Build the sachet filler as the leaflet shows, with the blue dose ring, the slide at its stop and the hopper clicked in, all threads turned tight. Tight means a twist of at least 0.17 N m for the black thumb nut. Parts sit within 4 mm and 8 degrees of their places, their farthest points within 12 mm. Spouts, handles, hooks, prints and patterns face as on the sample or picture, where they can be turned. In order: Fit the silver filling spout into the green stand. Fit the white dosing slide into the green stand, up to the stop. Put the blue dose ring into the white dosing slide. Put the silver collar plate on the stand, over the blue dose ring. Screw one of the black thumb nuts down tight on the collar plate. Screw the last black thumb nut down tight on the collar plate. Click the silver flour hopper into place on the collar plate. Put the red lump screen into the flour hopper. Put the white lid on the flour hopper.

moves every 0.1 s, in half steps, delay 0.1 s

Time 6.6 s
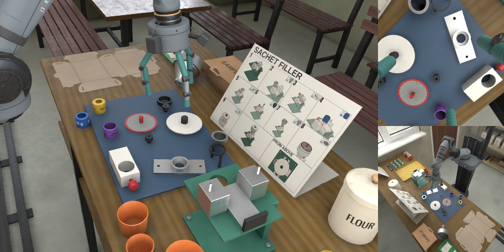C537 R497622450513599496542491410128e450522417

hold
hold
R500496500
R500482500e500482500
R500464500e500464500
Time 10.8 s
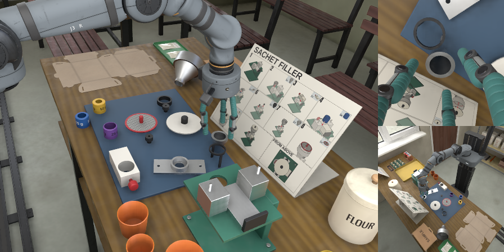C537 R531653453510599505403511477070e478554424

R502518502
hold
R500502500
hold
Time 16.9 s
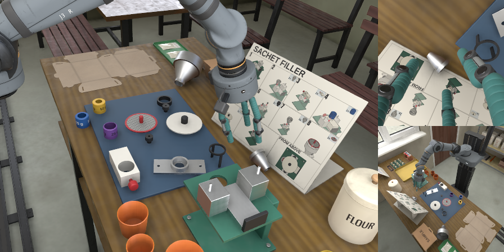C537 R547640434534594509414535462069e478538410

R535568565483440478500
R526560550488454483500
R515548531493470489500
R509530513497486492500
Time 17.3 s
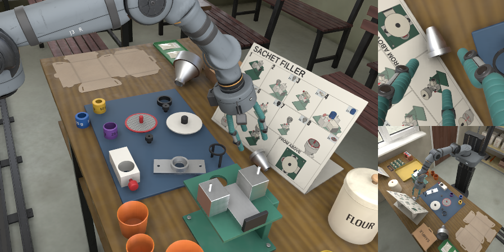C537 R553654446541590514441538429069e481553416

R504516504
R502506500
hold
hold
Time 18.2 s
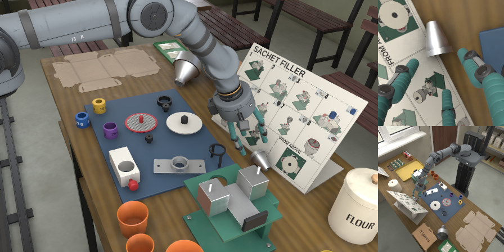C537 R554659448543589514444538426069e481558417

R515536508500500498500
R515530504
R513522505
R510516501
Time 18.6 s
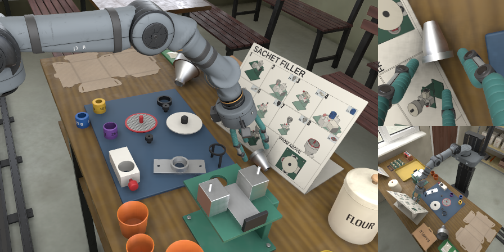C537 R557666450543589514445538426069e481568418

R506514501
hold
hold
hold
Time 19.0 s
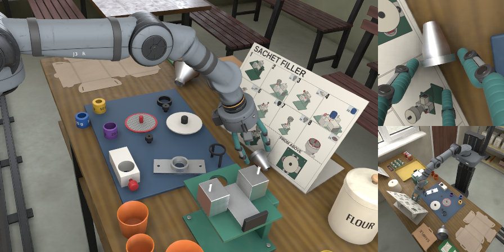C537 R559668450544589514445539426069e481571418

R502504502500500500483
R504508502
hold
R504506502502498500500
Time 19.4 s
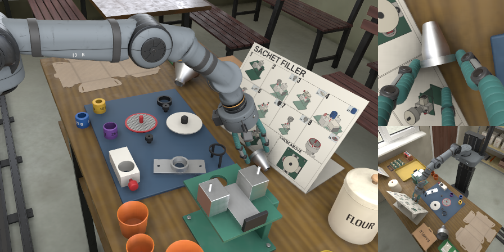C537 R559668450544589513445538426060e481573418

hold
R500504500
R494492497500500500492
R487476495
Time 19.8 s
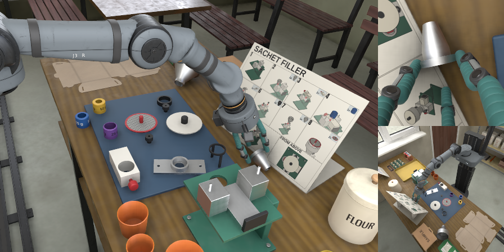C537 R559668450544589514445539426059e481571417

R483460494
R481456492
R483468496
R490482497
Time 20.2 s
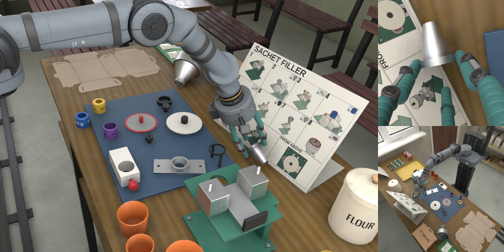C537 R555660449544589515446539426059e481558417

R496492498
hold
hold
hold
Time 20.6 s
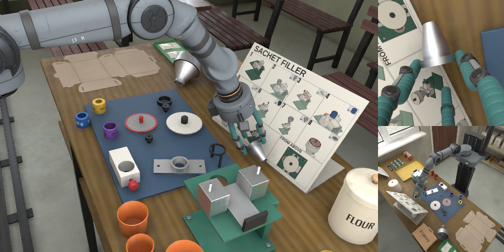C537 R554659448543589514445539426059e481557417

R500482498500502500500
R497460494500508500500
R490438483500524502500
R485424471500540504500
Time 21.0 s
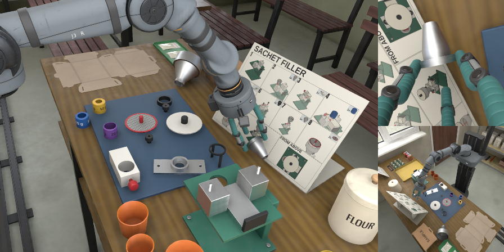C537 R554651447544589511439539431059e479549417

R480424462502558502500
R477432452502572498500
R476442446503578494500
R474450443503580490500
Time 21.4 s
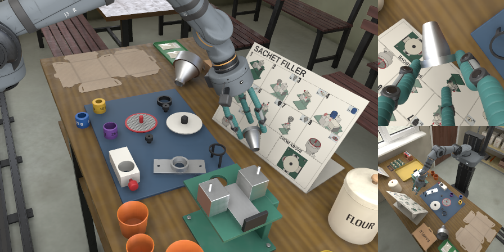C537 R549636437546588492414542470059e473535421

R474456443504580483500
R474460443504578479500
R472464443503578474500
R472466443505576469500
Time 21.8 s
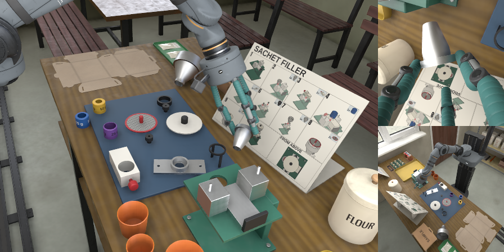C537 R543627424547582468419555523059e468529426

R474468445504574463500
R472470445504572461500
R472472445505568455500
R472474445505564451500
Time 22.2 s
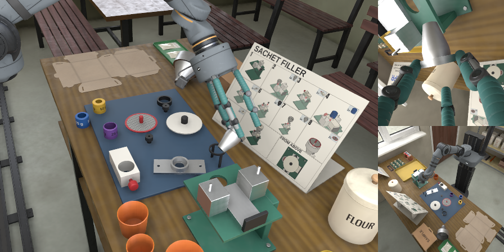C537 R538621414547572449454569556059e466528429

R472476445504560447500
R472476445504558445500
R472478445504556441500
R472482447503552437500
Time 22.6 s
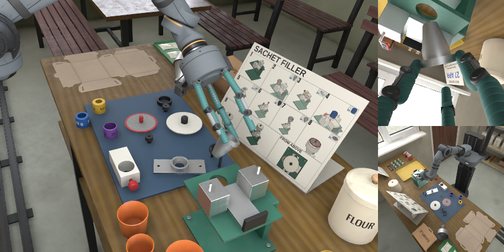C537 R531615400546554429521571567059e465531433

R474490450503544437500
R475498454504536441500
R480512464503526453500
R487522475500518468500
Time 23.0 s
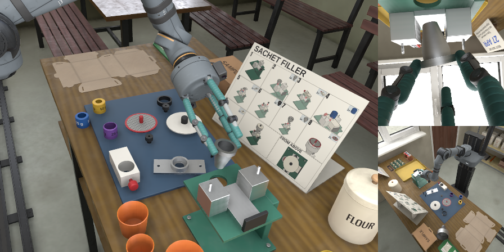C537 R526615391544537418565551557059e467538435

R495522489500510484500
R498516498
hold
hold
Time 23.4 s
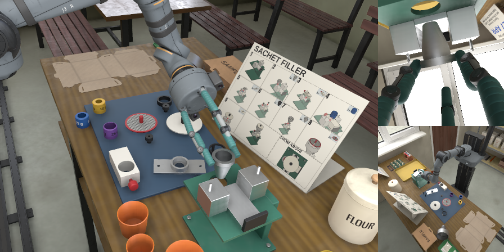C537 R525619389542533416571546554059e469543436

R500500500
hold
R500502500
R500514500502500498500
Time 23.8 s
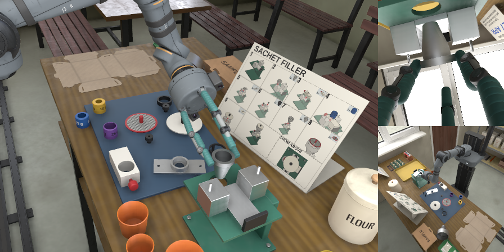C537 R525619389542534416571546554059e469543436

R500528502
R500538502
R500542502
R500542500
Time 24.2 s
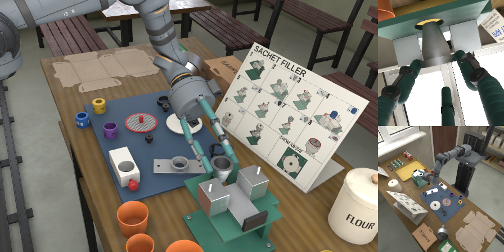C537 R525625389543534416571545554059e470547437

R500538500
R500530500
R498520502
R498516502
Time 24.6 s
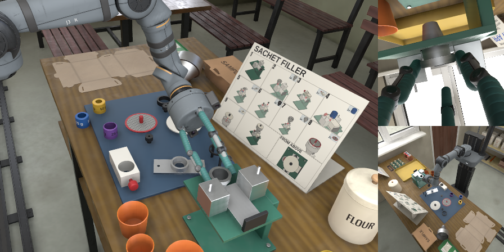C537 R525633390543534416571545554059e471556437

R500514500
hold
hold
R500504498502500500510
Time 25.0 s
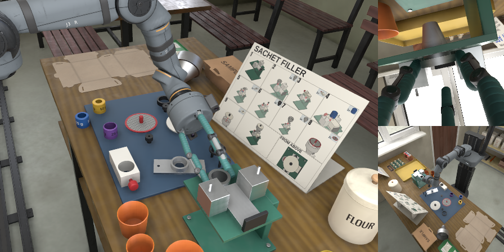C537 R525634390543533416571545554059e471557438

R500502498502500500508
hold
R500498502
R494490515
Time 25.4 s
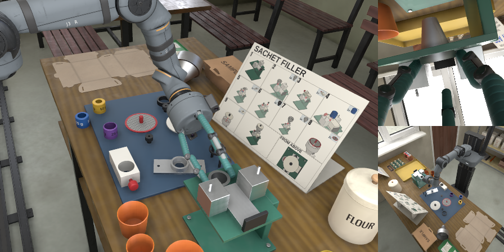C537 R525634390543534416571545554066e471557437

R485478530
R475462549
R465454562504502500500
R453466564520506498500
